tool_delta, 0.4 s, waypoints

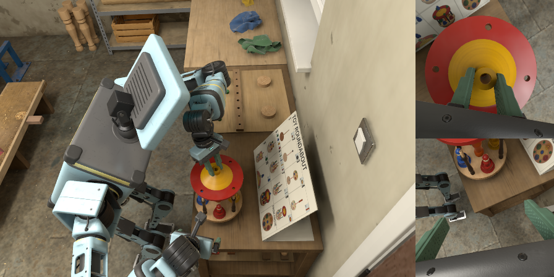R -87 935 362, 12 84 53, 97 1 -23, 110. L -32 930 600, 23 94 -25, -74 0 -67, 29. Base. Camera 1190, -5 78 62, 100 6 0

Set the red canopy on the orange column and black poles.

R500500500 L492500523500500500471 B500500500
